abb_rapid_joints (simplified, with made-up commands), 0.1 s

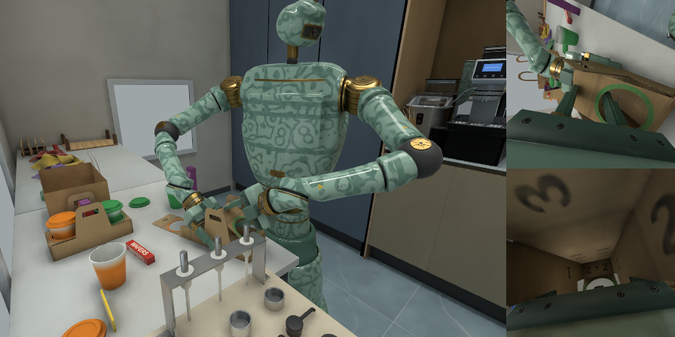R joints 61 40 -91 92 123 -35 -60, 433 -42 22, 2 80 -60, -100 2 0, 96. L joints 69 37 -93 99 123 -33 38, 431 -9 98, -2 -85 -53, 1 53 -85, 46. Torso joints 341. Base. Camera 967 355 456, -83 -46 -32, -49 87 1
T_ROB_R: MoveAbsJ [60.8,39.7,-91.0,91.8,123.0,-35.1,-60.1], v10, fine, tool0;
T_ROB_R: g_MoveTo 96.0;
T_ROB_L: MoveAbsJ [69.5,37.1,-93.5,98.8,123.3,-32.5,37.6], v10, fine, tool0;
T_ROB_L: g_MoveTo 46.1;
Set_torso [341.1];
Set_base [0.0,0.0,0.0];

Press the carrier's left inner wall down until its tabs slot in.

T_ROB_R: MoveAbsJ [58.5,39.2,-89.1,90.3,125.6,-36.0,-63.4], v100, fine, tool0;
T_ROB_R: g_MoveTo 95.8;
T_ROB_L: MoveAbsJ [68.9,37.1,-92.9,98.4,123.8,-32.7,36.6], v30, fine, tool0;
Set_base [0.0,0.1,0.0];
